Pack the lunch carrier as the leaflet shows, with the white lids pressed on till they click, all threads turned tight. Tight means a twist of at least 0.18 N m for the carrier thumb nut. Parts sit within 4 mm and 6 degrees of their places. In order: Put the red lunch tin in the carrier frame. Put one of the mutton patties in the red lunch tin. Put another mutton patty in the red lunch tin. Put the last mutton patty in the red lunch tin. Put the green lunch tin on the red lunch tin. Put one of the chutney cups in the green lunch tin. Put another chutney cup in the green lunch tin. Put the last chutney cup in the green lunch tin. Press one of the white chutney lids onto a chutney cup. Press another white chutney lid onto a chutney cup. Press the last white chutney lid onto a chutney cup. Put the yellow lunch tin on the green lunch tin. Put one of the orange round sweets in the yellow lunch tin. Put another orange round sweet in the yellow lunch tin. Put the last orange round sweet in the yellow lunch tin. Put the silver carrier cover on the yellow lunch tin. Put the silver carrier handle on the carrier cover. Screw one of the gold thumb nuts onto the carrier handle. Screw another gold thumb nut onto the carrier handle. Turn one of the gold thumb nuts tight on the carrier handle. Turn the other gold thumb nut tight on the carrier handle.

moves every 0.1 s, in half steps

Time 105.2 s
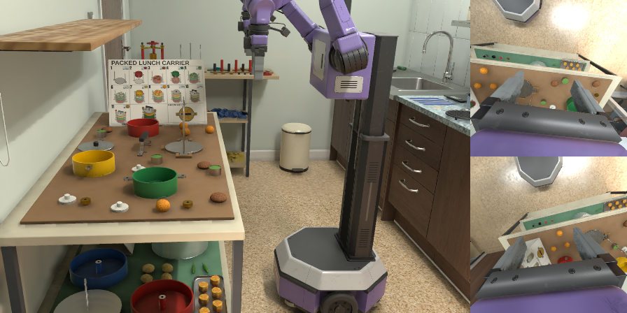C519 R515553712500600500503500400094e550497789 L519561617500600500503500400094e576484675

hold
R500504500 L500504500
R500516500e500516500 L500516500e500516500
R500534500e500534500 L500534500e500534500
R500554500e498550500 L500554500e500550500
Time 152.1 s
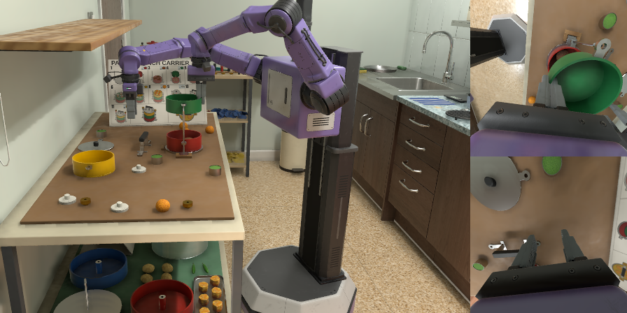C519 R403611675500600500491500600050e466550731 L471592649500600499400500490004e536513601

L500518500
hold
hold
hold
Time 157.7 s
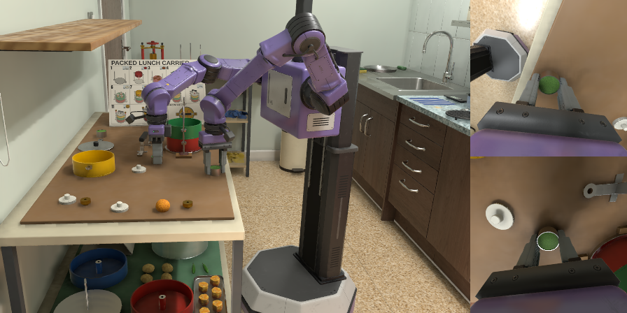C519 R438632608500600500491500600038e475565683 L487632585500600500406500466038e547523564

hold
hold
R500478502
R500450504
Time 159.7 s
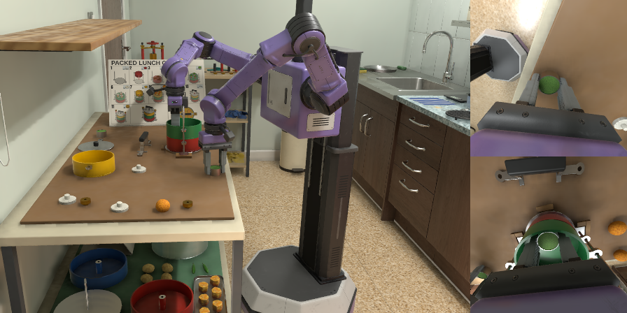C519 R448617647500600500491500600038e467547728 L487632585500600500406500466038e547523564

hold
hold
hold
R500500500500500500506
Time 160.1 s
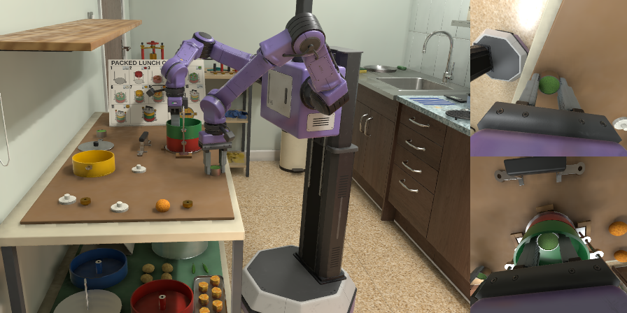C519 R448617647500600500491500600038e467547727 L487632585500600500406500466038e547523564

hold
hold
hold
L500496502
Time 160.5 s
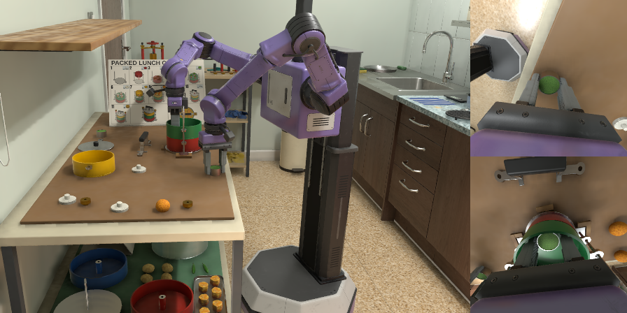C519 R448617647500600500491500600044e467547727 L487632585500600500406500466038e547523564

L498476504
R500496500 L495450512500498500500
R502478500 L484420537500494500500
R502454502 L471402561500490500500
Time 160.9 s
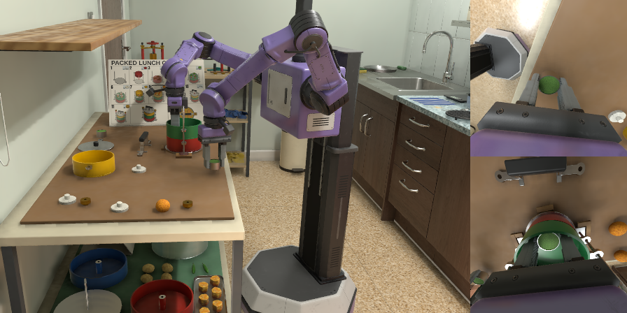C519 R448617647500600500491500600044e467547727 L486625587500600500406500465038e550520566

R500418502 L463390582500488500500
R496392506 L460386590500486500500e496466556
R485390517500506500500 L458384592500486500500
R469412533500512500500 L458386592500486500500
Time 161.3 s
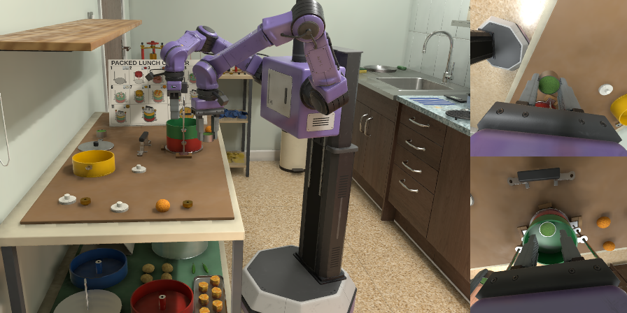C519 R448601648500600500491500600044e470540729 L479606602500600499410500457038e549514576

R446462558500520500500 L456388594502486500500
R425510581500528500500 L454394600502486500500
R412544596500534500500 L451400606502486500500
R408556600500536500500 L447414612500486498500
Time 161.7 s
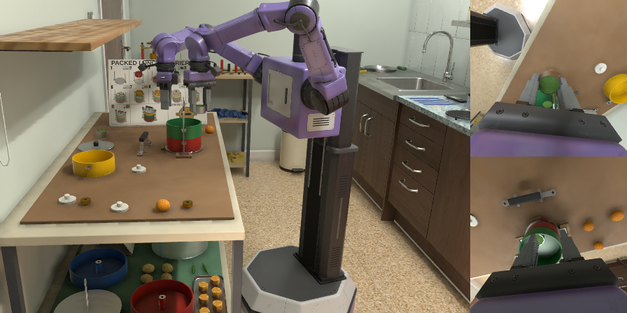C519 R437599659500600500506500600044e471540736 L471588618500600500413500450038e546510588

R408558598500534500500 L445444618500486498500
R412556594502534500500 L447484616500488500500
R423548581502528500500 L458546594500490500500
R441538565500524500500 L471600561
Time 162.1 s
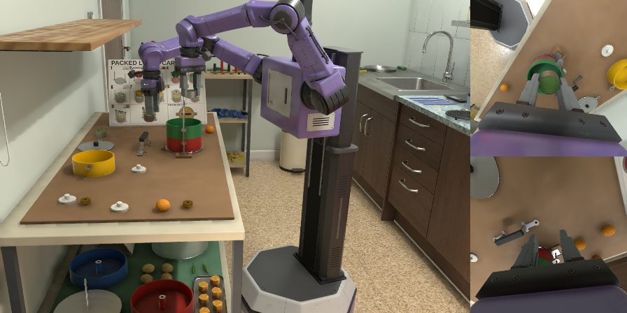C519 R422608676500600500526500597044e470546744 L462582638501600499417500444038e537512603

R466522538 L485638527
L494648506
R496502502 L500634498502500502500e460532498
L502612496e466530497
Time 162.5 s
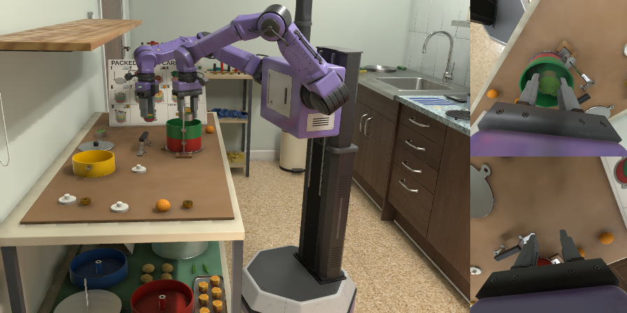C519 R417611680500600499531501595044e470548745 L460606642501600499418501442038e529518607

L502580498e476522497
L502556498
R502498500 L500528498
hold
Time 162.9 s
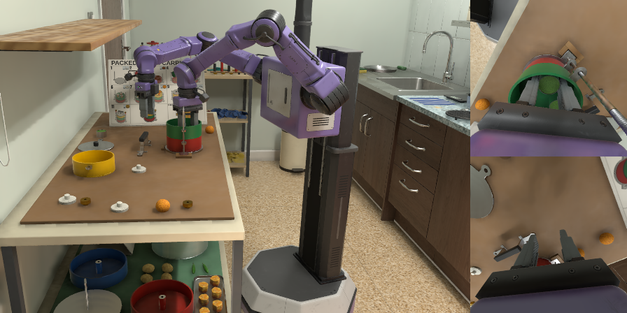C519 R417611680500600499531500595044e470548745 L460617641501600500418501442038e525522607

hold
hold
L502500500
L502500500500500500506
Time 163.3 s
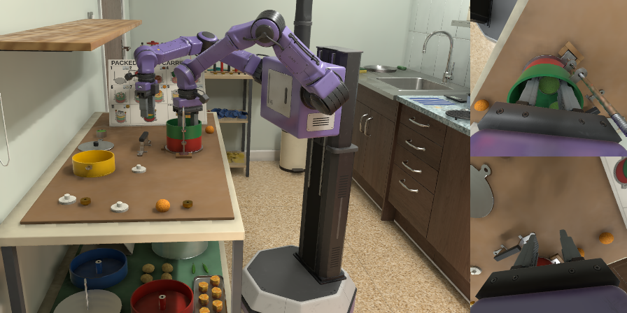C519 R417611680500600499531500595044e470548745 L460617641501600500418500443038e525522607

hold
L500500500
hold
L500496500
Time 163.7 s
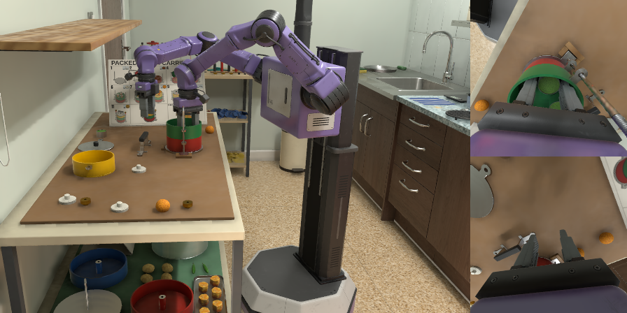C519 R417611680500600499531500595044e470548745 L461617641500600500418500443044e525522607

L500476500
L500448500
L500410500
L508386498
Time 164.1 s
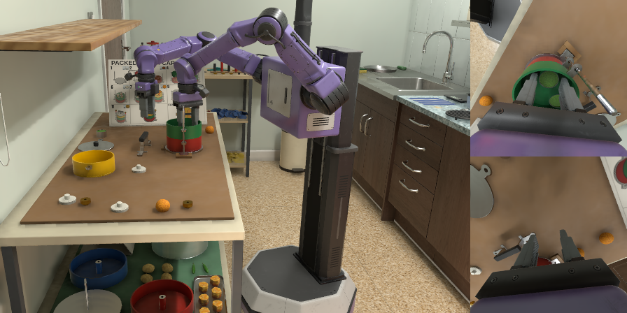C519 R417611680500600499531500595044e470548745 L460610641500600500418500443044e528519606

L535398484500496500500
L571428467500494500500
L602466442500490500500
L613490427500488500500
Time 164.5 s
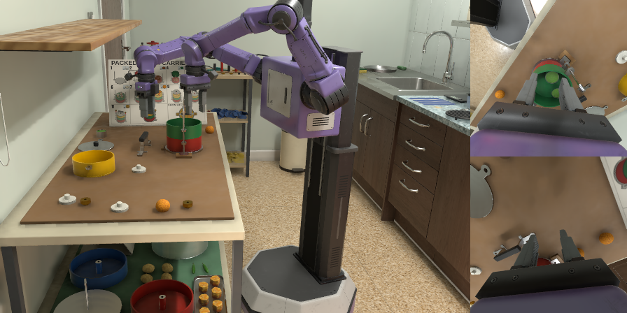C519 R417611681500600499531501595044e470548745 L467597638500600500419500441044e540511601

L597526422
L569558431500492498500
L536582452
L515584475
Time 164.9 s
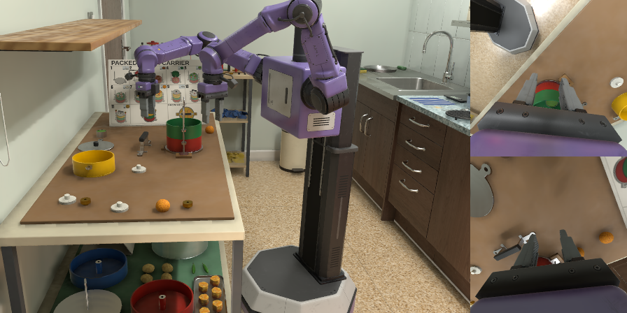C519 R417611680500600499531500595044e470548745 L483603625500600500423500436044e549507594

L506560492
L502532498
L502508500
hold
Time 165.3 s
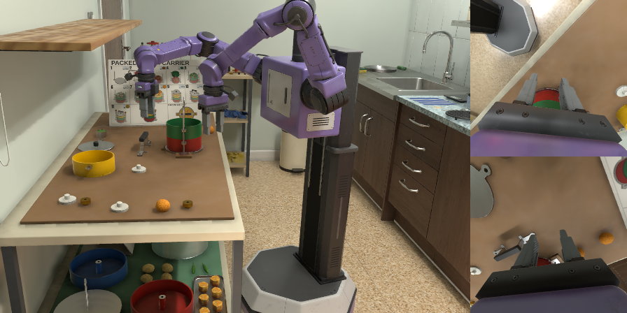C519 R417611680500600499531501595044e470548745 L484611624500600500423500436044e546508594

hold
B500500501
B500500507
B500500520
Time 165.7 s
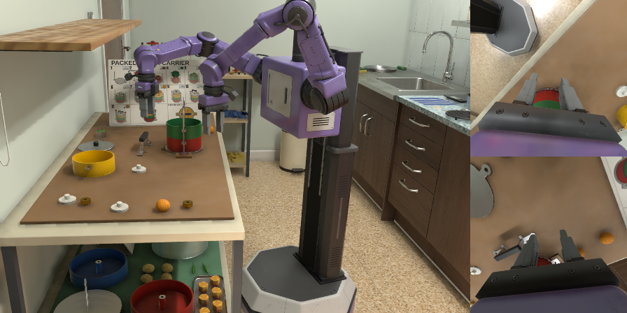C519 R417611680500600499531501595044e470548745 L484611624500600500424500436044e547508594

R500500498 B500500537
L502500496 B500500552
R502500494 B500500563
L502500496 B500500571
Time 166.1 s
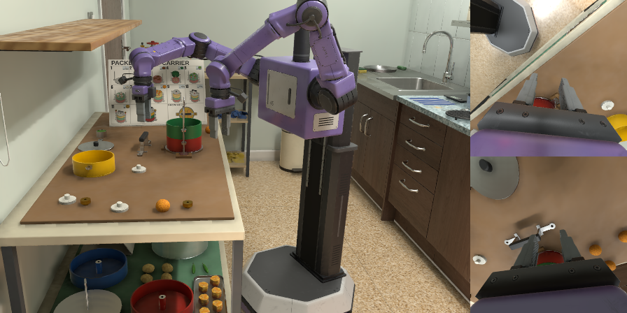C519 R417611659500600499518501598044e461548731 L491611612500600500433500426044e557508591

R502498496 B500500576
B500500578
L502500500500498500500 B500500576
B500500571
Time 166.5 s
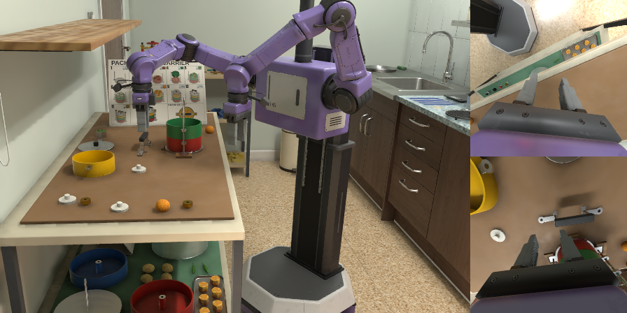C519 R424611626500600500497500600044e451548705 L506611596500600500450500413044e575508590

R500500502 B500500563
B500500553
L498500502 B500500539
R498500504 B500500524
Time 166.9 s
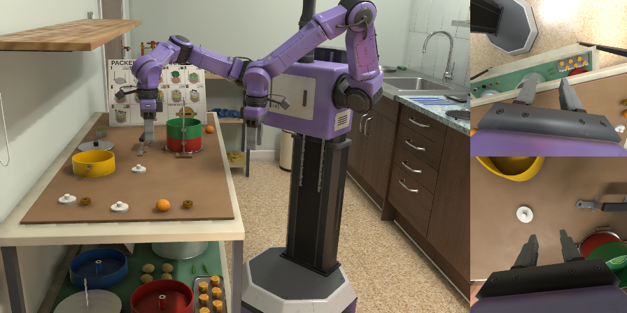C519 R433611603500600500481500598044e447548686 L518611587500600500465500406044e588508591

hold
R496500506 L496500502500502500500
R498500504
hold
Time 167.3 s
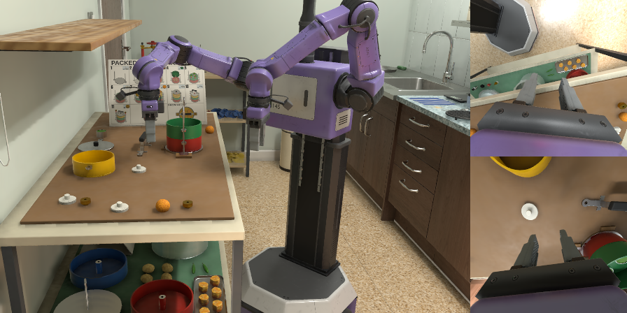C519 R434611602500600500479501598044e447548684 L519611586500600500466500406044e589508591

hold
R485502521500508500500 L515500479
R464506546500516500500 L532500457
R437510579500526500500 L553502424500502500500
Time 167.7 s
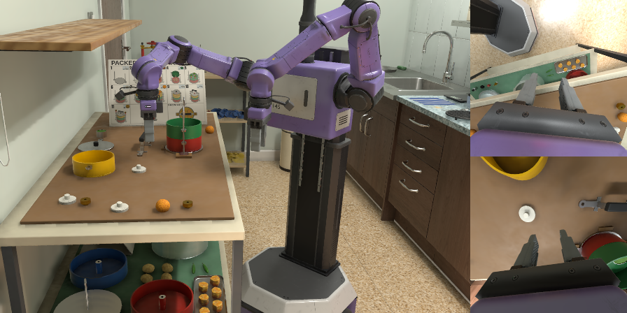C519 R431611605500600500483501599044e446548687 L521611583500600500465500406044e590508590

R422512599500532500500 L568502403
R411512612500536500500 L579502386
R407514616500538500511 L583502382500502500500
R405514618502540500500 L585502380
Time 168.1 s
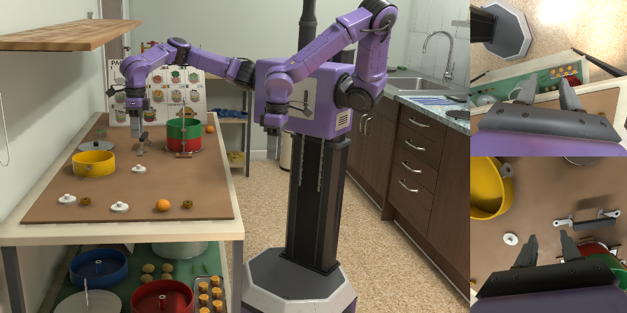C519 R417613622500600499503501600056e444551702 L533611566500600501465501407044e601510583

R405516618502540500500 L585502380498504498500
R407516618502540500500 L585502378
R407516618502540500500 L585502378e564530461
R405514618500540500500 L583502378498502500500e562534461
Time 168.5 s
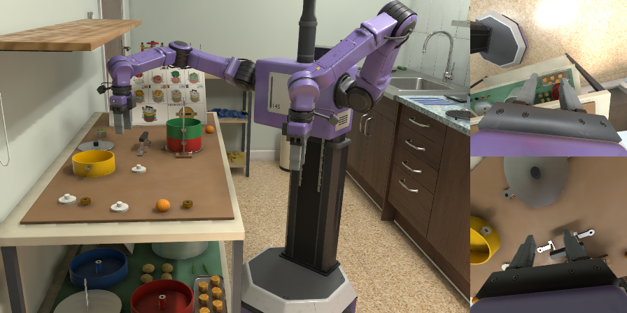C519 R401616642501600499526501596055e445555714 L547612545500600501463501407044e613514576

R405514618500540500500 L585502378e556536464
R405514618502540502500 L585504378e549536468
R407514618502538502500 L585502380498502498500e541538468
R409514614502538502500 L583502380
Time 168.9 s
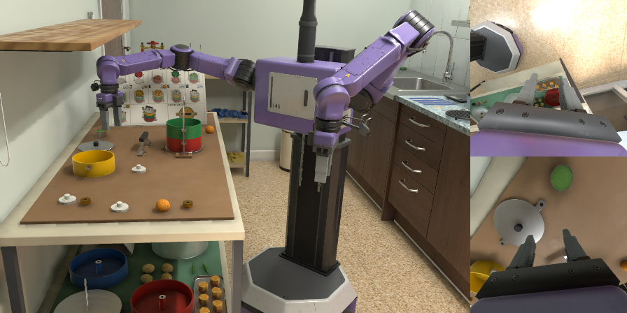C519 R385619662500600499548500588055e446559720 L561612525499600501462500408044e622520570

R416514606502534500500 L581502382500504498500
R433522581502528500500 L572502397
R456526554500518500500 L556502417
R477524527 L534500450
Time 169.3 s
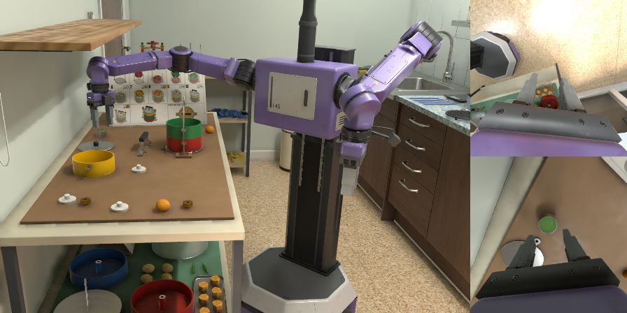C519 R373622678501600499563500578055e445561719 L574613507500600502460501408044e626527565

R490512510500504502500 L515498475
L504498494498500500500
hold
hold
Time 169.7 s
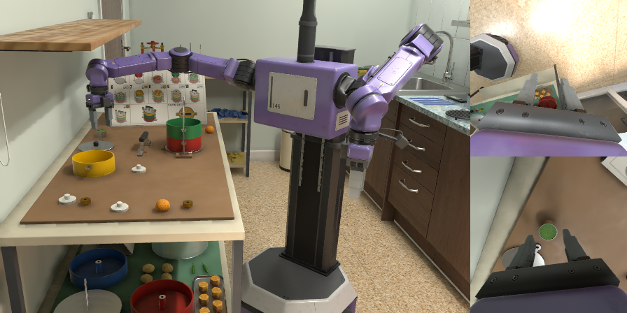C519 R372624679500600499564500577055e445561719 L576612504500600501460501408044e626528564

R500500500
hold
R498510500
R498524500
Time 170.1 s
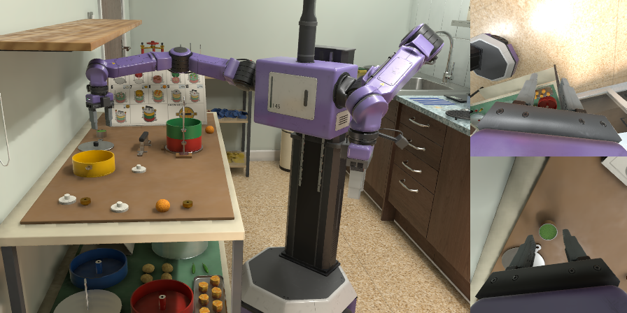C519 R372624679500600499564500577055e445562719 L576613504500600501460501408044e626528564

R498540500
R498546500
R498540502
R500524500
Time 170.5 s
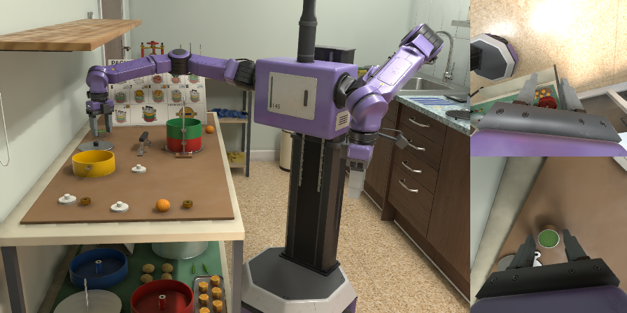C519 R372631679500600500564500577055e445564718 L576613504500600501460501408044e626528564

hold
L502500500
R500500500
R500500500500500500482
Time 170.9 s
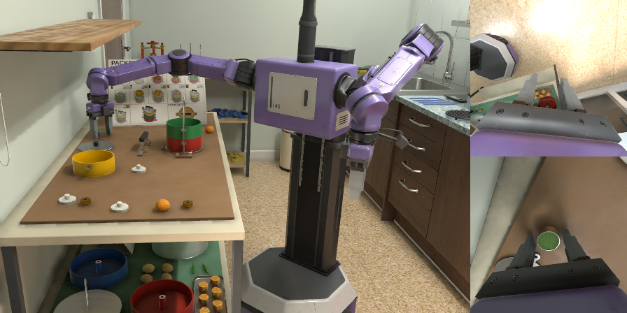C519 R372632679500600500564500577055e445564718 L576613504500600501460501408044e626528564

hold
R500500500
hold
hold
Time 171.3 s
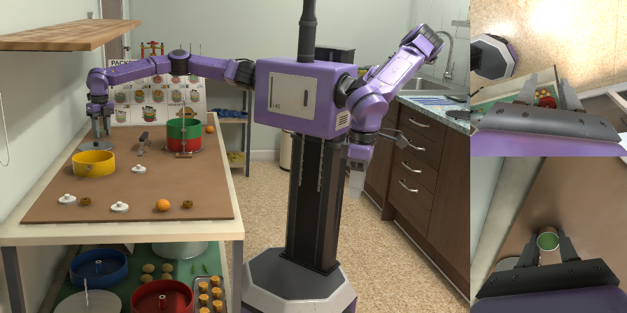C519 R372632679500600499564500577038e445564718 L576613504500600501460501408044e626528564

hold
R504480498
R512460489
R537448468
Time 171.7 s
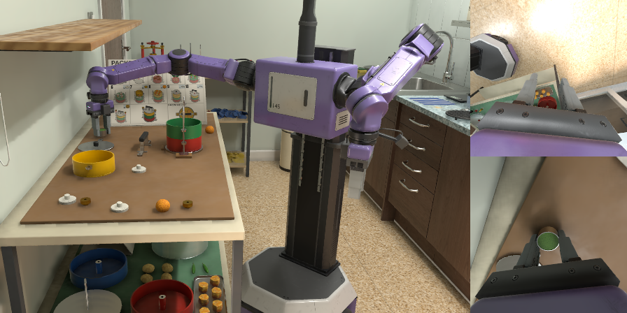C519 R372630679500600500564500577038e445563719 L576613504500600501460501408044e626528564

R564450445
R589452424
R602452411
R610452405
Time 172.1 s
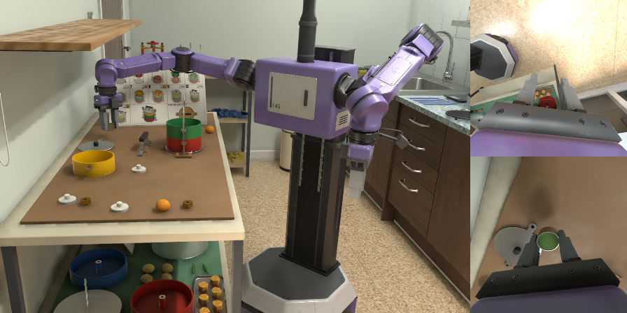C519 R385621668500600499564501577038e447561724 L576613504500600501460501408044e626528564

R612452405
R612452403
R612452403
R612452403
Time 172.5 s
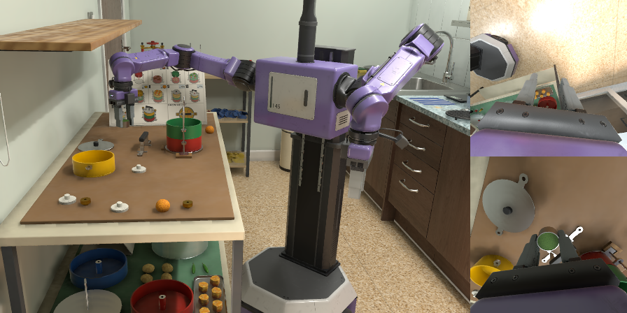C519 R403613651499600500564501577038e447558723 L576613504500600501460501408044e626528564

R612452403
R612452403
R612452403
R612452403e495466434
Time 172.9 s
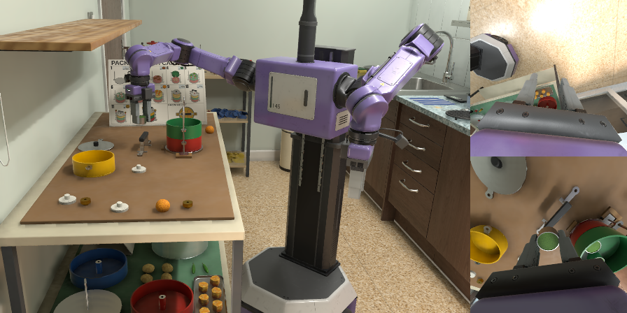C519 R422605635499600500564501577038e447551716 L576613504500600501460501408044e626528564

R612452403e499464426
R612452403
R614454403
R614452403
